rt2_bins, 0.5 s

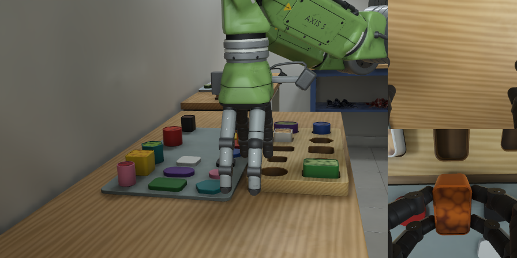R 412 12 80, 1 0 -100, -1 100 0, 33, tips 18 -24 146, 18 25 146, -18 24 146, -18 -24 146. L 340 459 138, 0 0 -100, 0 100 0, 126, tips 18 74 147, 18 -74 147, -18 -74 147, -18 74 147. Base. Camera 244 1045 342, 28 -93 -24, -96 -27 -5

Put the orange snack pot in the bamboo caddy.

0 74 127 127 127 127 126 219 128 128 128 128 128 128 128 128 128 128 128 128 128 128 128 128 128 128 0 128 128 128 128 128 128 128 128 128 128 128 128 128 128 128
